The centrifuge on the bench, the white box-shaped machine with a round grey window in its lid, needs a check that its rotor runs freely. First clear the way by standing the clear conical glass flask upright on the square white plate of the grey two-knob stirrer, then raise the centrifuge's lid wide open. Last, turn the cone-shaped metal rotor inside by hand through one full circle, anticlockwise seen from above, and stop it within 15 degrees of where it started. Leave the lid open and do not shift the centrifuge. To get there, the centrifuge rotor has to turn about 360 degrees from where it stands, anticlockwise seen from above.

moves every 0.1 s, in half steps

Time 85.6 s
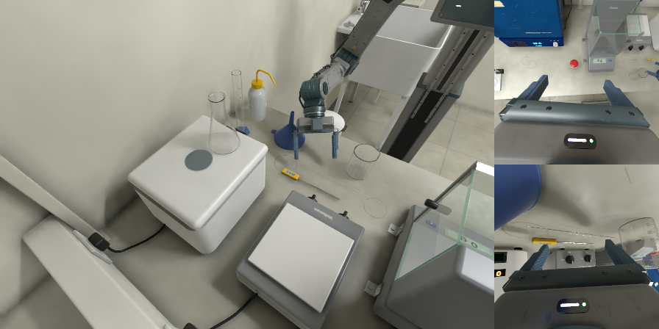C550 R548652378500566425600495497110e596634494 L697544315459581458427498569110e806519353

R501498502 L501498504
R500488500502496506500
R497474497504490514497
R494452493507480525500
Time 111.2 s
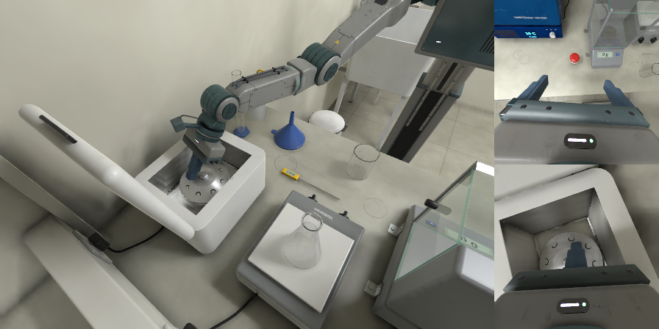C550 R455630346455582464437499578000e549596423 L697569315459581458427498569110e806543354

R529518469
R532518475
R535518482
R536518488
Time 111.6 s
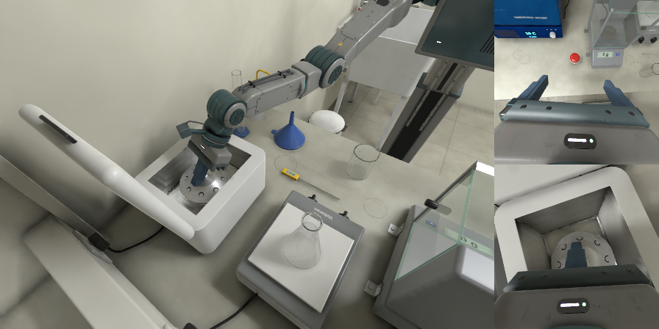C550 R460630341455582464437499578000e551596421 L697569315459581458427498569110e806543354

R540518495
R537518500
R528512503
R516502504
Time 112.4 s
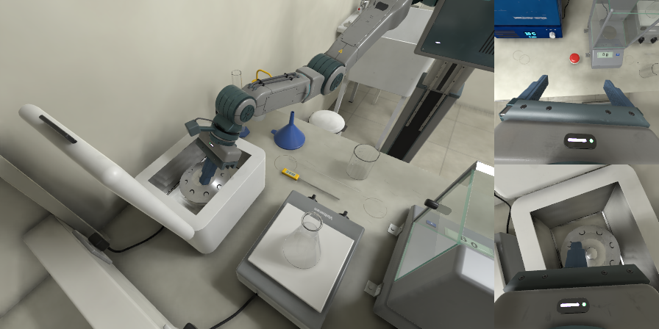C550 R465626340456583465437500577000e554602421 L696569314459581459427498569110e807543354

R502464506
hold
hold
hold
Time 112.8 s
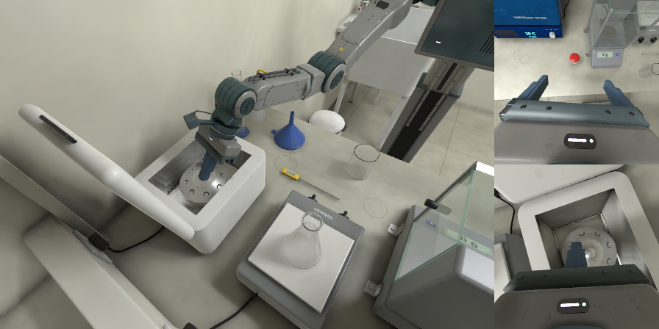C550 R466623341456583465437500577000e553600421 L697569315459581458427498569110e806544354

hold
hold
R501474504
R506450507500500500536
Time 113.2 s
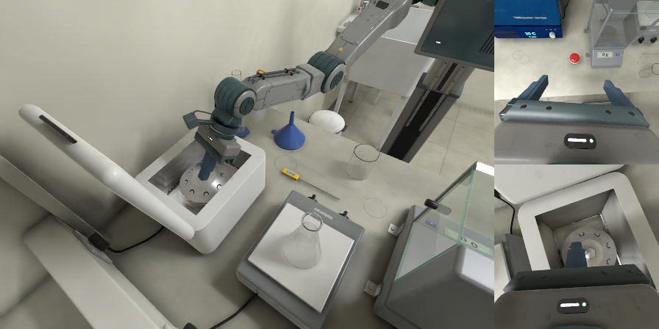C550 R466622340456583465437500577000e553600421 L697569315459581458427498569110e806544353

R519420518499500502500
R538406533497500503540
R557406551495500505540
R566412559493500506540
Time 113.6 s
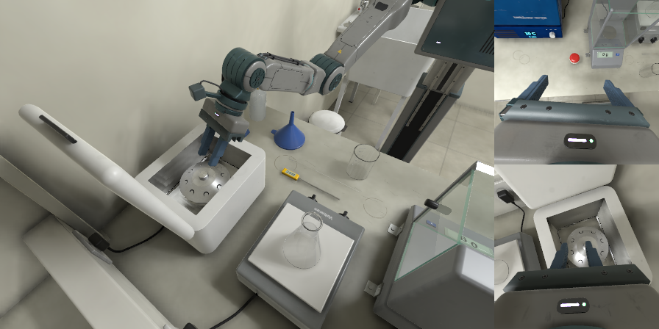C550 R472607345455581463437500578045e553603422 L697569315459581458427498569110e806544353

R563430555493500506540
R549448545495500505540
R531470529497500503537
hold
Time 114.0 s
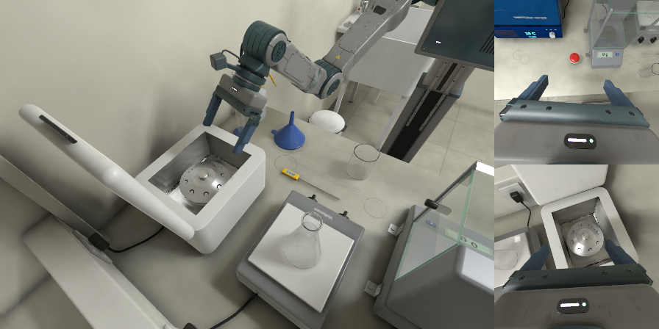C550 R480599352452579461437500578110e554610427 L697569315459581458427498569110e806544353

hold
hold
hold
hold
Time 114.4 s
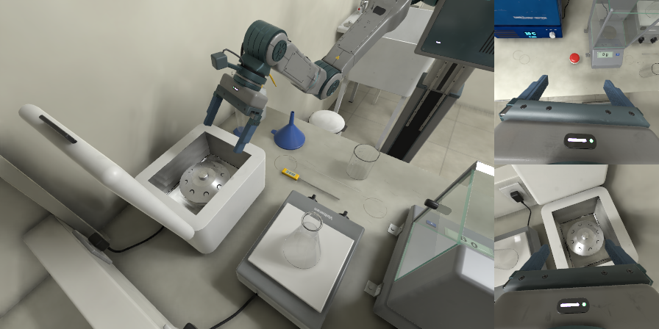C550 R480599352452579461437500578110e554611427 L697569315459581458427498569110e806544353

hold
hold
R501498502
hold
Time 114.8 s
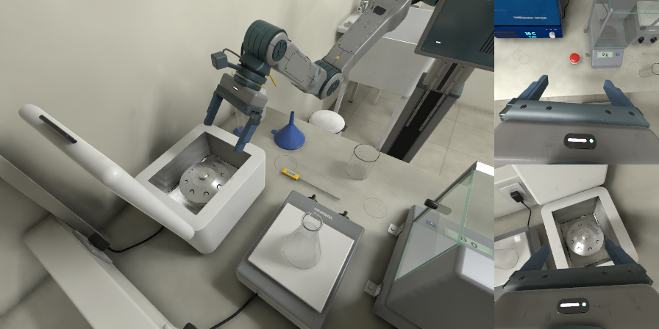C550 R480599352452579461437500578110e554611427 L697569315459581458427498569110e806544353

hold
hold
hold
hold
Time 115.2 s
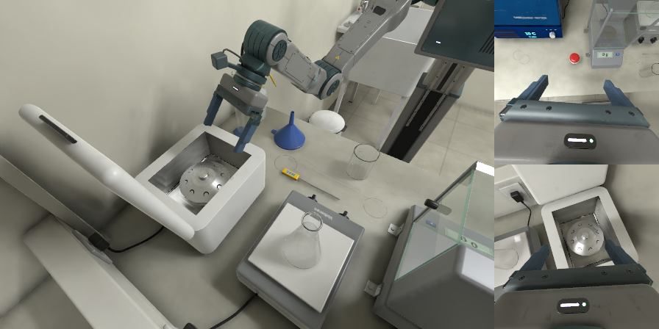C550 R480599352452579461437500578110e554611427 L697569315459581458427498569110e806544353

done
